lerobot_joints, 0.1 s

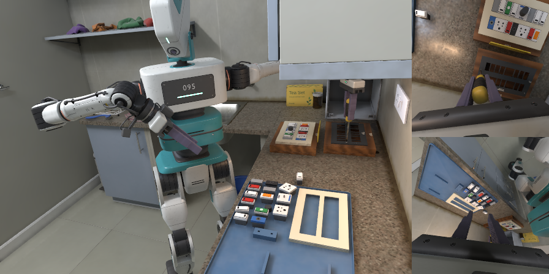R joints 96 52 -81 110 121 -66 -33, 421 -59 284, 0 67 -75, -100 0 0, 46. L joints 91 111 -82 88 90 -99 51, 220 673 176, 1 -1 -100, -96 27 -1, 29. Torso joints 384. Base. Camera 1238 -209 666, -90 21 -39, 27 96 -11
{"right_j1.pos": 96.4, "right_j2.pos": 52.1, "right_j3.pos": -81.3, "right_j4.pos": 110.2, "right_j5.pos": 120.6, "right_j6.pos": -65.6, "right_j7.pos": -33.2, "right_grip.pos": 36, "left_j1.pos": 91.3, "left_j2.pos": 111.5, "left_j3.pos": -82.3, "left_j4.pos": 87.5, "left_j5.pos": 89.9, "left_j6.pos": -98.6, "left_j7.pos": 50.5, "left_grip.pos": 22, "t1.pos": 383.7, "forward.pos": 0.0, "left.pos": 0.0, "turn_left.pos": 0.0}

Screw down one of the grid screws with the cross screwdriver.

{"right_j1.pos": 96.5, "right_j2.pos": 52.0, "right_j3.pos": -81.3, "right_j4.pos": 110.2, "right_j5.pos": 120.6, "right_j6.pos": -65.7, "right_j7.pos": -33.2, "right_grip.pos": 36, "left_j1.pos": 91.1, "left_j2.pos": 111.7, "left_j3.pos": -82.0, "left_j4.pos": 87.6, "left_j5.pos": 90.1, "left_j6.pos": -98.4, "left_j7.pos": 22.0, "left_grip.pos": 0, "t1.pos": 382.9, "forward.pos": 0.0, "left.pos": 0.0, "turn_left.pos": 0.0}
